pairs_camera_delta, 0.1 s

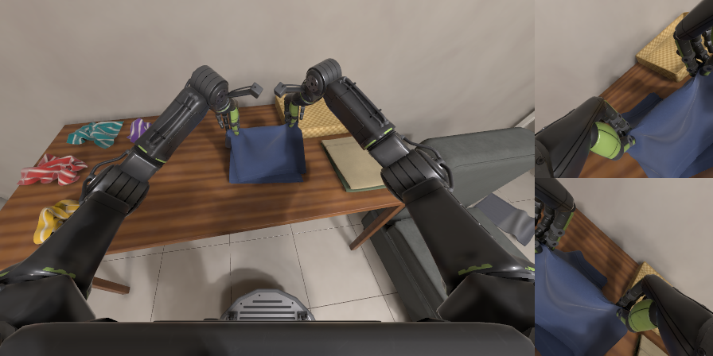R 79 -189 666, -3 63 77, -32 -74 59, 0, tips 16 42 123, 22 55 127, 4 58 123, -12 51 122, -27 52 109. L -106 -165 643, 6 62 78, 4 78 -62, 1, tips 19 -30 124, 21 -48 125, 5 -46 124, -13 -47 122, -28 -49 109. Base. Head 0 52. Camera 1351, 0 -61 -79

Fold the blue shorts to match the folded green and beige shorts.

R: position x=+0 y=+1 z=+2 rotation rx=-0.1 ry=-0.1 rz=+0.7 thumb thumb_x=+6 thumb_y=+39 thumb_z=-24 index index_x=-4 index_y=-32 index_z=-16 middle middle_x=+1 middle_y=-6 middle_z=-3 ring ring_x=+0 ring_y=+0 ring_z=+0 little little_x=+0 little_y=+0 little_z=+0 | L: position x=+0 y=+0 z=+0 rotation rx=+0.0 ry=+0.0 rz=+0.0 grip=-1 thumb thumb_x=+3 thumb_y=-43 thumb_z=-23 index index_x=-4 index_y=+25 index_z=-14 middle middle_x=+0 middle_y=+10 middle_z=-7 ring ring_x=+0 ring_y=+0 ring_z=+0 little little_x=+0 little_y=+0 little_z=+0 | head pan=+0.1 tilt=-0.1
